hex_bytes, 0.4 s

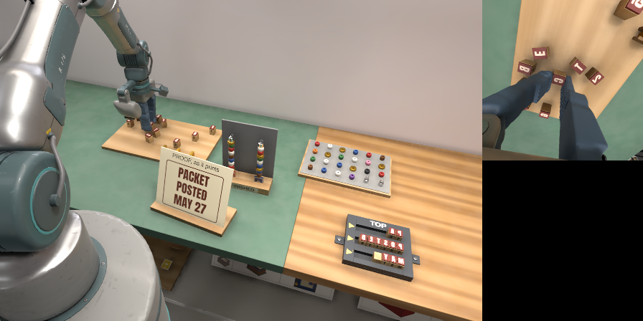R -301 650 933, -1 100 -1, -24 -1 -97, 19. Base. Camera 686, 1 65 76, 100 -2 0

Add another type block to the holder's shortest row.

92778B5E6800800800D51800800800
